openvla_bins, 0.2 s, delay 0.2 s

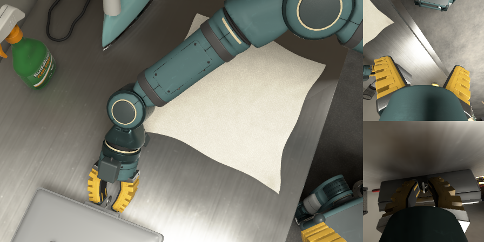R -136 148 833, -26 89 38, 94 33 -13, 19. L 200 209 571, 2 33 94, 38 87 -31, 87. Camera 866, -2 -33 -94

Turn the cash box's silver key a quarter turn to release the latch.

128 128 128 128 128 128 1 128 128 128 128 128 128 254
